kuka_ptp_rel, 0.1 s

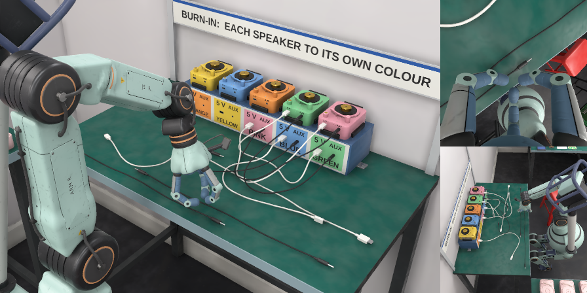R joints 0 -22 131 -24 60 164, 279 -87 40, -1 -35 -94, -88 -44 18, 19, tips 0 -18 132, 15 9 133, -15 9 132. Torso joints 11. Base. Camera -481 -704 828, 67 50 -54, 60 -80 1

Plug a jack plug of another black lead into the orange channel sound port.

PTP_REL {A1 0.03, A2 0.23, A3 0.54, A4 -0.20, A5 -0.73, A6 0.36}
GRIP(18.6)
